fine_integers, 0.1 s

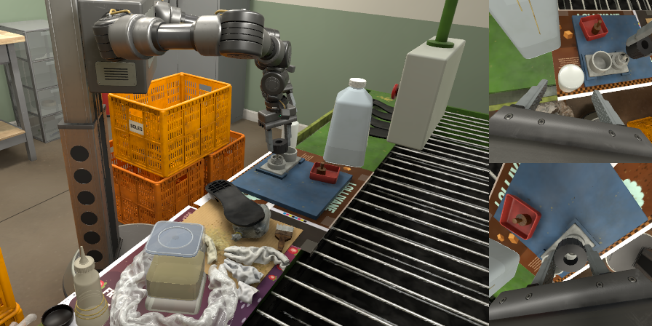R 545 -269 912, 15 0 -99, -93 -35 -14, 53. L 602 -47 940, 30 -49 -82, -85 -52 0, 85. Base. Camera 291 -1412 1438, 11 88 -46, 99 -10 5
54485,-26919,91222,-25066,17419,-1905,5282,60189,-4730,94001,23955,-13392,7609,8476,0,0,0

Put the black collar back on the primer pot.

54087,-25722,90097,-25205,16871,-2214,4318,60188,-4770,93987,23968,-13390,7623,8476,3,0,3
